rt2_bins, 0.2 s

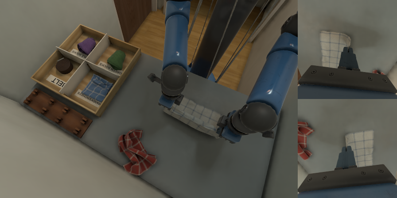R 447 -51 131, 0 0 -100, -100 0 0, 2. L 448 183 130, 0 0 -100, 100 0 0, 2. Base. Camera 664 9 731, -30 -22 -93, -50 86 -4

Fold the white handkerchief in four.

0 117 127 123 128 128 128 255 117 129 124 128 129 128 255 128 128 128
